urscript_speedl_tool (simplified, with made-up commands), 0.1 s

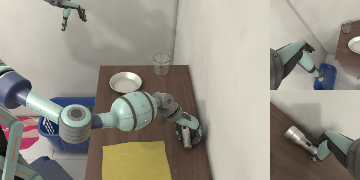R 192 938 765, 0 99 -12, 100 0 1, 29, tips 15 25 124, 21 69 125, 4 69 125, -12 68 122. L -284 712 1248, 0 100 0, -71 0 -71, 96, tips 15 12 123, 21 -106 124, 4 -106 125, -13 -107 122. Camera 955, -1 67 74, 100 1 0

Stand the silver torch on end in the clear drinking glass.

right: speedl(in_tool([0.000, 0.000, 0.000, 0.00, 0.00, 0.00]), a=5)
right: rq_move(196)
right: set_thumb([0.000, 0.011, 0.000])
right: set_index([0.000, -0.013, 0.000])
right: set_middle([0.000, -0.011, 0.000])
right: set_ring([0.000, -0.012, 0.000])
left: speedl(in_tool([0.000, 0.000, 0.000, 0.00, 0.00, 0.00]), a=5)
left: rq_move(0)
left: set_thumb([0.000, 0.000, 0.000])
left: set_index([0.000, 0.000, 0.000])
left: set_middle([0.000, 0.000, 0.000])
left: set_ring([0.000, 0.000, 0.000])
